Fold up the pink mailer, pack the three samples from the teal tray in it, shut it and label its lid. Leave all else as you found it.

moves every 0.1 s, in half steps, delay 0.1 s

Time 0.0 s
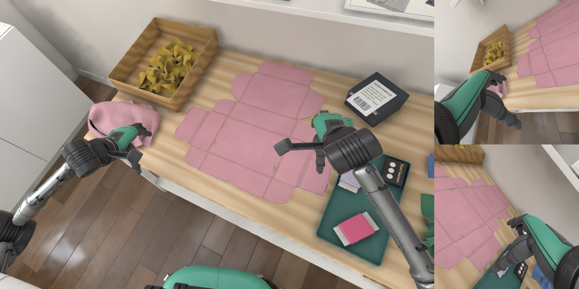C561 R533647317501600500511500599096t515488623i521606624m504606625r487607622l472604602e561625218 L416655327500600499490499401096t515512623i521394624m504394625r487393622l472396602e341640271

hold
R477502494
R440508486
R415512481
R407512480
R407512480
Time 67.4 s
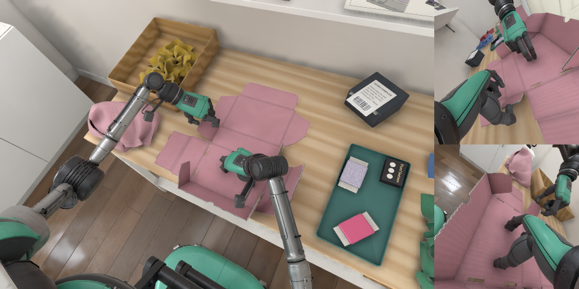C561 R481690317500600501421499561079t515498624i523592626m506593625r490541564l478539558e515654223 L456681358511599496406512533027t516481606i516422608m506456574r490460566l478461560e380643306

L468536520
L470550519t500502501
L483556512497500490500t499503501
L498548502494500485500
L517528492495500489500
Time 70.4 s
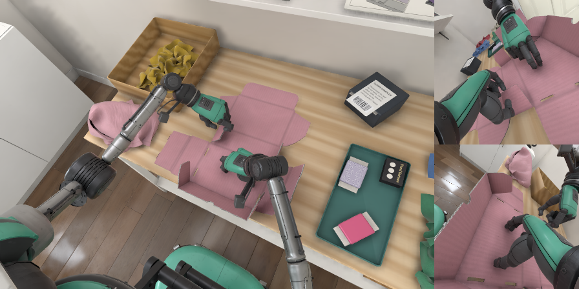C561 R481690316500600501421500561079t515499625i523593626m506594625r490541564l478539558e515654223 L467681355511599496410512543011t517470606i517431608m506456573r490460566l479461559e390640307

L472516521504506514500m500500498r500500498l500500498
L474524517504502514500i501509500r500500498
Rt500502500 L477528513504500514500m500500498r500500498
R504530498 L479530510504500514500t500499500l500500499
Lt501499500m500500498r500499498
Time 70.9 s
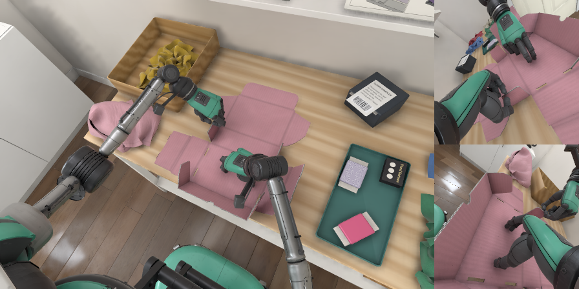C561 R481690316500600501421499561079t515498624i524592626m506593625r490541564l478539558e515654223 L461681359501600499411501546000t517465604i520445602m506457571r490460563l479461557e390637310

Lt501497500i500499504l500500499
Lt501495499i501504499
R504528496t500503501 Lt501494498i501505498
Lt500493497i500505498l501499499
Lt500492497i500504499m500500499
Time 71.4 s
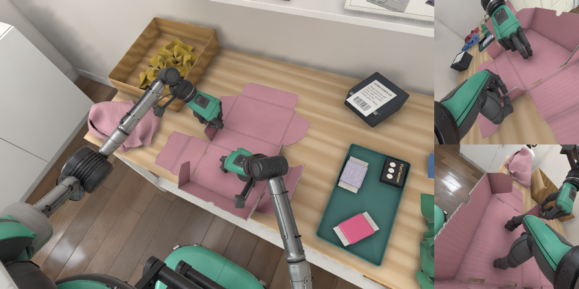C561 R481690317500600501421500561079t515498624i524592626m506593625r490541564l478539558e515654223 L460683359500600500411500546000t518464605i520447604m506456569r490459562l478460556e389638309

Rt500502500 Lt501491497i501504499r499500499
Lt501490496i501504499l500500499
Li501505498m500501499
Lt501489495i501506497r500500499
Li501507497m500500499
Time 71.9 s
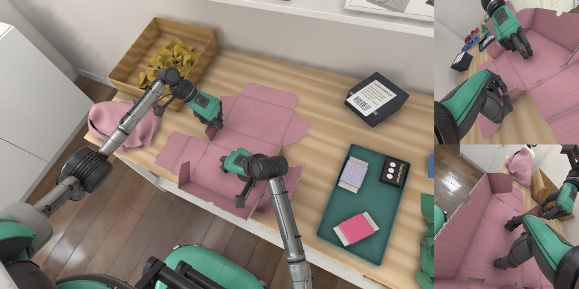C561 R481690316500600501421499561080t515498624i524593626m506593625r490541564l478539558e515654223 L461683359500600500411500546000t518462605i520447605m506456568r490459560l478460555e389638309

Lt501488494i501508496
Li499510495m500500499r500499499l500500499
Lt501488493i499510494
Lt502487493i502511493m500500499
L495502494
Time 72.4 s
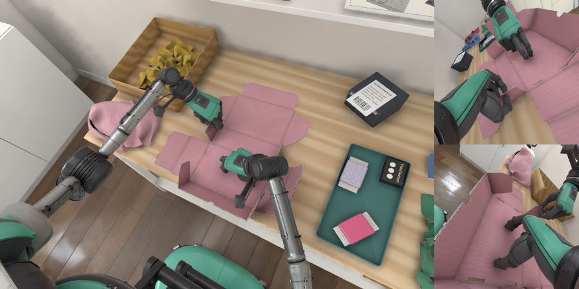C561 R481690316500600501421499561080t515498624i524593626m506593625r490541564l478539558e515654223 L461683358500600500411500546000t518461605i520447606m506456567r490458559l478460554e389638309

L488492481t502486492i502512492m500500499r500500499l501499499
L481488470506500497500
L478490462513500495500t502486491i502514491m500500499
L475494458519500490500t503484490i503515490
L477500454525500487500e419538461
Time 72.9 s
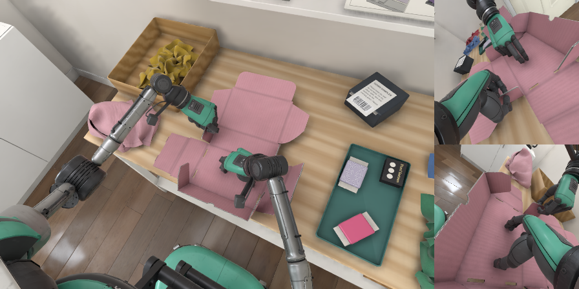C561 R480690316500600501420499560081t515498624i524593626m508593625r490541564l478539558e515654223 L457680352505599509411500545000t517461606i519447607m506456565r490458559l479459553e377645304

L477508454527500487500t503483489i503516488r500499499l500500499
L477516452527502487500
L477528456529502485500t504482488i504517487m500500499
L480536460529500485500
R506526499 L482542466527500487500
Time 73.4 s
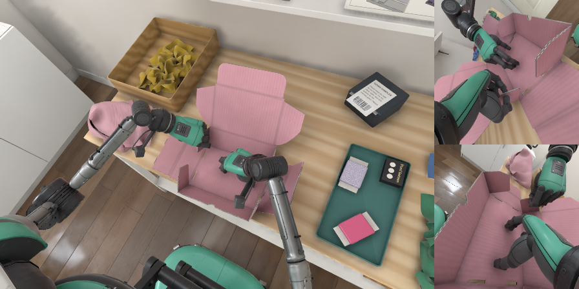C561 R480690316500600501420499560081t514498624i524594626m508594625r490541564l478539558e514654223 L452681341519592535411501545000t518461606i519447606m506456564r490457558l478459552e358653291

R506528499 L485546473523500489500t503480488i504518487r500500499
L490540485515500494500
L496528498508500499500
Lt503479487i504519487m500499499r500499499l500499499
hold
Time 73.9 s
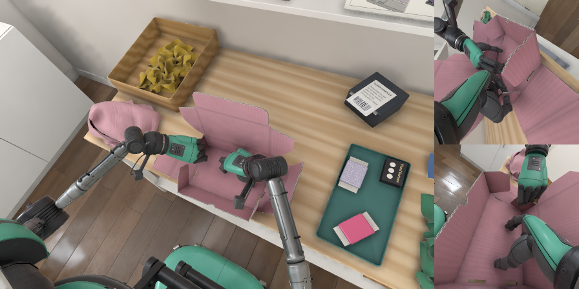C561 R480690316500600501420499560081t514498624i524594626m507594625r490541564l478539558e514654223 L449685337524585546411500546000t518461606i519447606m506455563r490457556l478458551e350654283

Rm499501501
R506510495493498495500
R503480492487492487500
R498460486482496482500r500500501l501500501
R494454485482508480500m500499500 L501512506498500500500
R492464479482520480500t500498500i500502500m500501500r500500501
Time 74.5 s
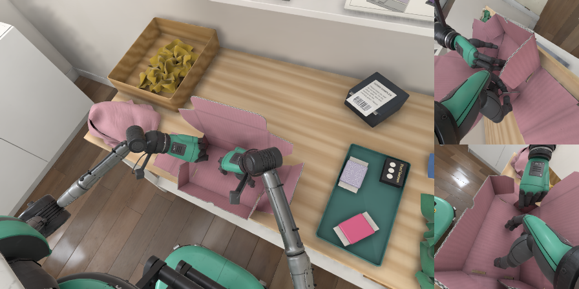C561 R481684313511599491421514559079t515500624i524594626m506595626r490541565l479539559e516651227 L450686338524586546411500546000t517461606i519447606m506455562r490457556l478458551e350655283

R491472477482524482500t500499500i500501500m500500499l500500501
R492476479482526482500t500497500i500502500m500502500
R492478479480526482500t500499500m500501500 Li505519485
R492480479480526482500t500498500i500502500m500502500
R491484477480526482500i500501500
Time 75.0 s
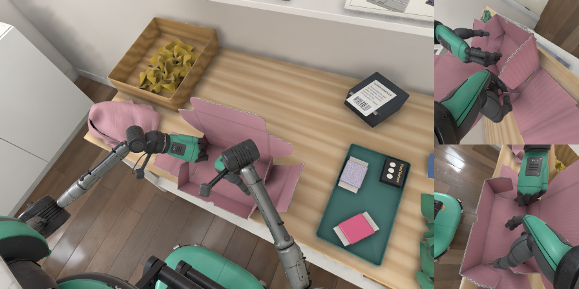C561 R479677306522593471440537571084t515497624i524596626m506596625r490541566l479539560e515649232 L450686338524586546411501546000t517461607i519447607m506455562r490457556l478458551e350655283

R493488475486528485500t500497500i500503500m500503500
R495494470495532494500t500499500i500501500m500501500
R497500468504534500500t500496500i500504500m500505500
R497504468506536503500t500498500i500502500m500501500
R495506468506536503500t501495499i500505499m500506500
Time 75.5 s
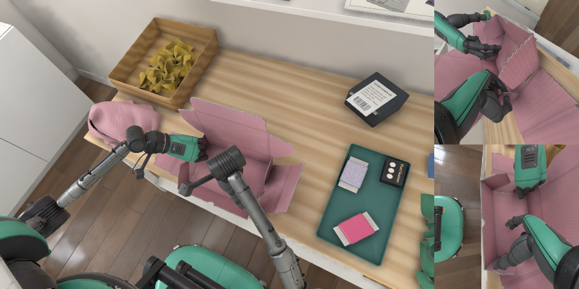C561 R477675298517591462465541584093t514493624i524601626m506600625r490541566l479539560e515652228 L450686338524586546411501546000t517461607i519447607m506455562r490457556l478458551e350655283

R495510468506536503500m500504500
R497520474506528503500
R498534484504516502500t500499500i500501500
R499544492504506502500
R500550498t500502501i500499501m500497500
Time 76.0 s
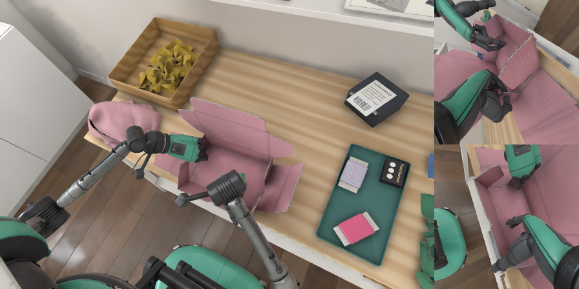C561 R476682293507593465482536592096t515489623i524605625m507604625r490541566l479539560e515656218 L450686338524586546411501546000t517461607i519447607m506455562r490457556l478458551e350655283

R500540502500496500500i500497501
R501520506496490498500t500499500i500498500m500499500
R503514506490486497500t500504501i500497500m500498501
R503512506487484495500i500498500
R503514506487484495500t500503500i501499499m500499500
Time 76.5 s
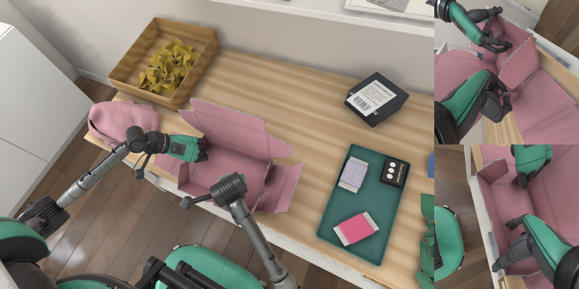C561 R476685295511593465475537589092t516491624i523599626m506597625r490541566l479539560e515655219 L450686338524586546411501546000t517461607i519447607m506455562r490457556l478458551e350655283

R503514506485482496500t499501500i501500499m500499500
R503516506485482496500i501496499m500497500 L498508498506496499500
R502516504485482494500t499518503i501499500m500492500r500500499l500500499 L495508490518492496500
R502518504483484494500t500536503i500492501m500484499r500500497l500500497 L493508487526490495500
R504520502483484494500t501548500i500485502m500481498l501500497 L493508487527490493500
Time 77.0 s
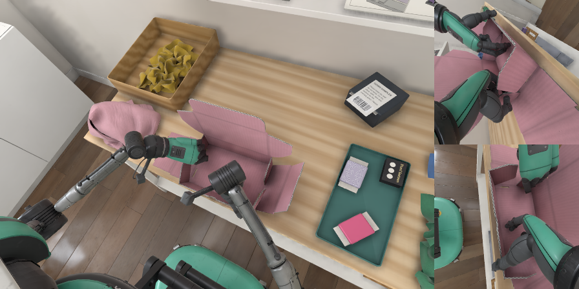C561 R477684297519590461464543583077t517499626i523594627m506588625r490541565l478539559e514653226 L449686337524579556409498541000t517461607i519447607m506455562r490457556l478458551e347655279

R504520504485482494500t500539499i500488502m500487498r500500497 L495508490527490493500
R506520501483482492500t501527492i500484499m500488498r500500497l501501498 L495510494529492493500
R508518501483484492500t501525486i499473493m499477495l501500498 L498510496531494493500
R508518503485484494500t499514492i500480494m500483498r500500497l500500498 L498510496531494493500i505519484
R503506508489486495500t498503498i500487496m500486499l500500498 L500508498524496495500
